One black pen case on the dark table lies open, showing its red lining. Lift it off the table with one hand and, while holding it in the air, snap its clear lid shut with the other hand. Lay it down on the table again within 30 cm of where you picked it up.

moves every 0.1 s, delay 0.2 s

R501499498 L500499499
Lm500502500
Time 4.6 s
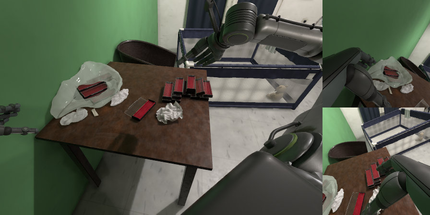C542 R528565395434569529557522579114t518487647i525624648m505625649r485625645l467623622e630542341 L381594340547550573575522437114t518513647i525376648m505376649r485375645l467377622e385639230

Li498500500m500523498r500513501l500503501
Li495500500m500552482r500549492l502526508
Li494500499m502564454r502570465l507563495
Li495500499m503546449r503559437l509572462
Lm502519464r502527445l506546446
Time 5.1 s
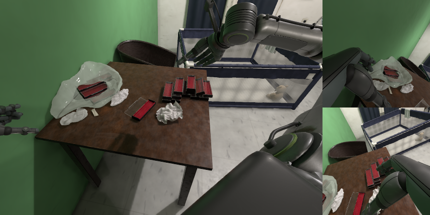C542 R529566395434569529557522579114t518487647i525624648m505625649r485625645l467623622e630541340 L381594340547550573575521437092t518513647i521377648m505429629r485425635l469408630e385639230

Lr501505470l501513457
Lm500501493l499498481
Lm500500495l500498494
Lr500500499l501500498
Ll501500498
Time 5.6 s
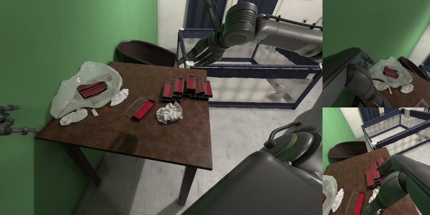C542 R529566395434569529557522579114t518487647i525624648m505625649r485625645l467623622e630541340 L381594340547550573575521437083t518513647i518376647m507448590r488453579l474454573e385639230

Ri501500500r500490501l500498501
Ri502500500m501500500r500456495l502476508
Ri503500500m502500500r502427464l506440497
Rm503500500r503439440l509428465
Rm502500500r502470447l506453443
Rr501495473l503485457
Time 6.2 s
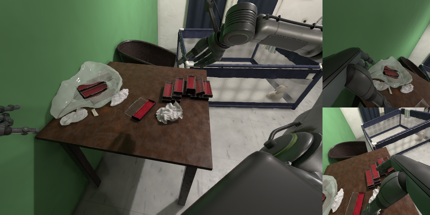C542 R529566395434569529557522579114t518487647i528624649m506625649r486561624l470577627e630541340 L381594340547550573575521437083t518513647i518376647m507448589r488453579l474454571e385639230

Rl500501479
Rr501500497
Rr500500497
hold
R498500500501497499500t500503501i500495501m500497500r500501497l500500499 L500498498501501500500t500497501i500509502
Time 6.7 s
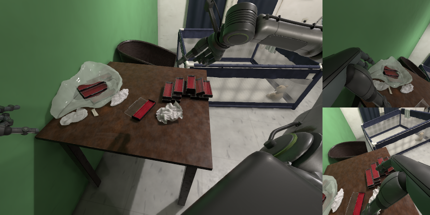C542 R529566395434569529557522579114t518487647i528624648m508625649r488547582l475547572e630541340 L381594340547550573575521437083t518513647i518376647m507448589r488453579l474454571e385639230

R494504504502491496500t500506501i500491501m500493500 L502497498503503502500t500494501i500513502
R488509509503483493500t500509501i500489500m500490500 L505495497505506503500t500491501i500514501
R481515515504475489500t500510500i500489500m500490500r500500499 L509492498508510505500t500490500i500512500
R477520519505468487500t500511500i500490500m500490500 L511490497510512506500t500490500i500511500
R474524520507464486500t500511500i500490500m500489500 L512488497511513507500t500489500i500511500
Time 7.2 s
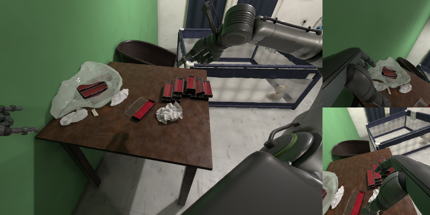C542 R526568398434573521547517586098t518497648i528611649m508615649r488548579l475547571e628548343 L382593340549549572571526434065t518503648i518393649m507448589r488453579l474454571e384639228

R474526519508463486500t500511500i500490500m500489500 L513488496512514507500t500489500i500511500
R474527518509463487500t500511500i500489500m500489500 L513487495512514507500t500489500i500510500
R474528518509463487500t500511500i500489500m500489500 L513487494512513507500t500489500i500510500
R474529518510462487500t500510500i500489500m500489500 L513486494512513507500t500490500i500505500
R475530517511462488500t500510500i500489500m500489500 L512487495512512506500t500490500i500504500
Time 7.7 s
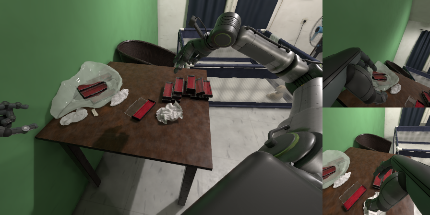C542 R517578404444583499504504600064t518514648i528594649m507597649r488548579l475547571e619570350 L388588339557543569555542428040t518487648i518409649m507448589r488453579l474454571e382639225

R475531517512462488500t500509500i500489500m500489500 L512487495512512506500t500499500i500504500m500500499
R475531516512462489500t500510500i500489500m500489500 L511487494512511505500t500490499i501515498m500500497r500499498l500500498
R475532516513462489500t500510500i500494500m500489500 L511487493512510505500t500499500i500501500m501500500r500499500l501500500
R476533516513462490500t500510500i500495500m500495500 L510487493512510505500i500498500m500500501r500500501
R476534515513461490500t500504500m500496500 L510488494511510505500t499500500i499493501
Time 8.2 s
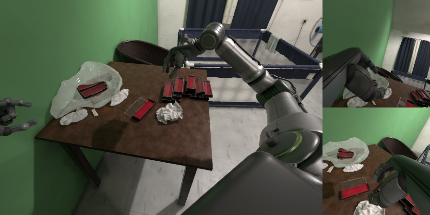C542 R508591411462592487455494589032t518529648i528578650m507580649r488548579l475547571e603588356 L393583337564538566540557428023t518475648i519420648m507448587r488452577l474453570e381639224

R477534515514461491500t500504500 L511487494511510505500t500499500
R477535514514460491500t500503499i500498499m500496499r500500499 L511487494511509505500
R478536514515459492500t500502500i500500499m500499500r499500500 L510488493511509504500
R478537513515458492500i500501500r499500500 L510488493512509504500
R479538513515458493500r500500501 L510488492512509504500
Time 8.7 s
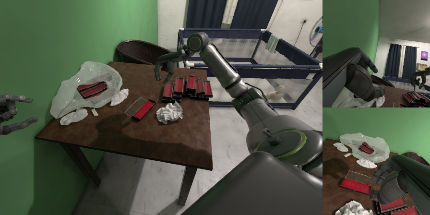C542 R501605418480597489417490554021t518536648i528574649m507575649r488548578l475547571e585598360 L398579335570533563527569433027t518476648i518414649m507448588r488452579l475454571e380638224

R480538512515457494500r501500500 L510487492512509504500
R481538511515457494500 L510488492512508504500
R483538510515457495500 L510487492512508504500
R484538510515456495500 L510488491512509504500
R485538510515456496500 L509487491512509504500
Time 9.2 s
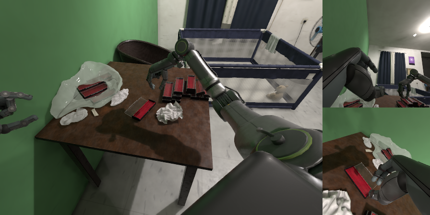C542 R494620424493600500400493500022t518536648i528576649m507575649r489548579l474547571e566602364 L402574332575528560516580442027t518476648i518414649m507448588r488452579l475454571e381637226

R485538509514456497500 L509488491513509504500
R486538508514456497500 L509487491514509504500
R487535507513458497500 L509488491513508504500
R490529505512463498500 L507490492511507503500
R493521503509472498500 L505492493509505502500
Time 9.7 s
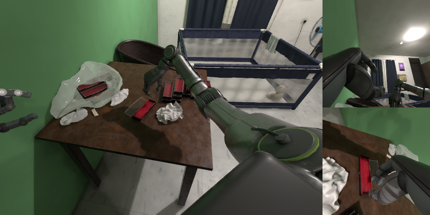C542 R486633436493599515416502445022t518536648i528576649m507575649r489548579l475547571e546597374 L403567336580522556506589455027t518476648i518414649m507448588r488452579l475454571e379634235

hold
R498505500503492499500 L502496497
hold
hold
hold
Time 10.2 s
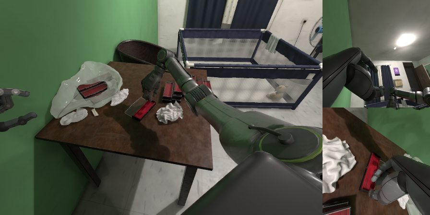C542 R485639437490597520432509427022t518536648i528576649m507575649r489548579l475547571e539595375 L405565334582520554503593462027t518476648i518414649m507448588r488452579l475454571e379633236

R500498498
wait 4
R501498498 L501499498
R501497498 L501499497
hold
hold
hold
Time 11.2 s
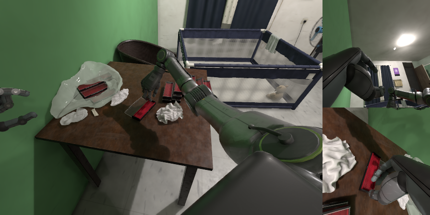C542 R485638437491597521432509427022t518536648i528576649m507575649r489548579l475547571e539595374 L405565334582519554503593462027t518476648i518414649m507448588r488452579l475454571e379634236

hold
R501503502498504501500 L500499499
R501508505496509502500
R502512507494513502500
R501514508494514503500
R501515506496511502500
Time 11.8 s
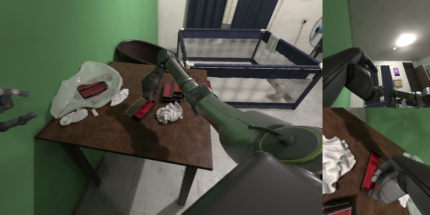C542 R485640438490598518428506431022t518536648i528576649m507575649r489548579l475547571e539594375 L405565334582520554503593462027t518476648i518414649m507448588r488452579l475454571e379634236

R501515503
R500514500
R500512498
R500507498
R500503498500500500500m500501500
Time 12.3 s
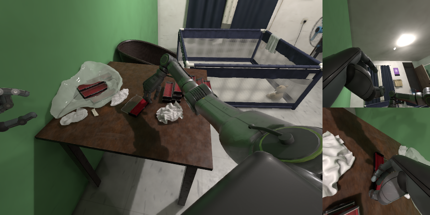C542 R485646440490598515421502438022t518536648i528576649m507575649r489548579l475547571e538595375 L405565334582520554503593462027t518476648i518414649m507448588r488452579l475454571e379634236

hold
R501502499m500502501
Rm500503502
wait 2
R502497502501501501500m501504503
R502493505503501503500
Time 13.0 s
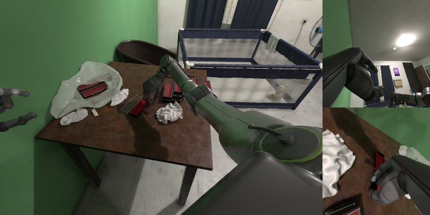C542 R488649433490598515421501439022t518536648i528576649m507574648r489548579l475547571e541597368 L407567328583519553502593462027t518476648i518414649m507448588r488452579l475454571e381636230

R500490509505501504500
R497489511506501505500
R493490512507502506500m500500499
R490493512507502507500m499498499
R488500510508502508500m499498499
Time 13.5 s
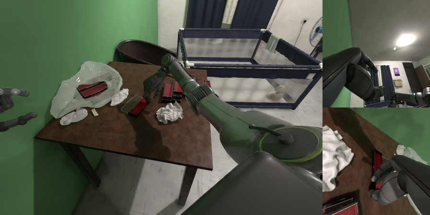C542 R484644443485597520420501439024t518536648i528576649m508578651r489548579l475547571e540594375 L405565334582520554503593462027t518476648i518414649m507448588r488452579l475454571e379633236

R488505508508502508500
R491509504
R495511501504501504500
hold
hold
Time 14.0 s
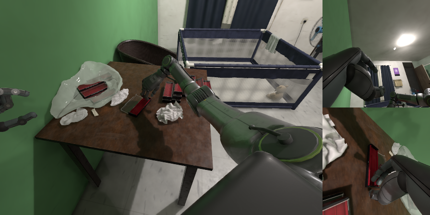C542 R480646447478593529419499441023t518536648i528576649m507576650r489548579l475547571e541597374 L405565334582520554503593462027t518476648i518414649m507448588r488452579l475454571e379633236

hold
R500502499
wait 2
R503502494
R505502489499500499500
R508502481497500499500i501501501
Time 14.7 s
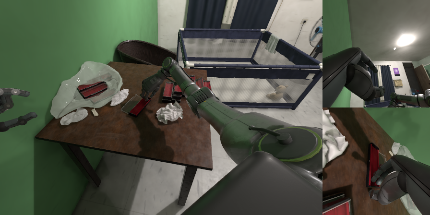C542 R483649441477593529419498442022t518536648i528575649m507576650r489548579l475547571e544600366 L407567328583519553502593462027t518476648i518414649m507448588r488452579l475454571e381636230

R509502474493500498500i501502501
R507502469491500498500
R504502467490501498500i501504501
R499503467490501497500
R495503467490501498500i502504501
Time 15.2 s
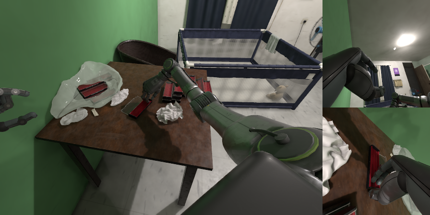C542 R485649433478595524418496442021t518535648i528573649m507576650r489548579l475547571e549606363 L407567327583519553502593462027t518476648i518414649m507448588r488452579l475454571e381636230

R491503467490500498500i502505501
R488503467490500498500
R486503468490500498500i501505501
R485503470491501498500i501505501
R486502473492501498500i501505501
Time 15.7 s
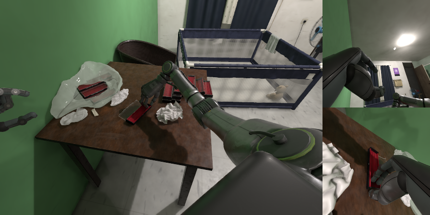C542 R482650421480597512418490444022t518535648i529574649m507576650r489548579l475547571e549611360 L407567328583519553502593462027t518476648i518414649m507448588r488452579l475454571e381636230

R488502478494500498500
R492502484
Ri500504501
hold
R500501497499500500500
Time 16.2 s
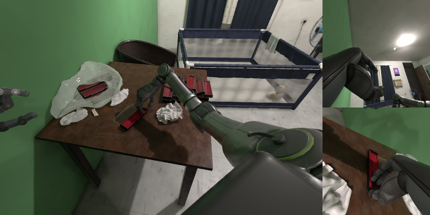C542 R477650412482598504417487445023t518535648i529576649m507576650r489548579l475547571e547614358 L407567328583519553502593462027t518476648i518414649m507448588r488452579l475454571e381636230

hold
Ri500503501
Ri500502501
R500501499
R499501501497499501500
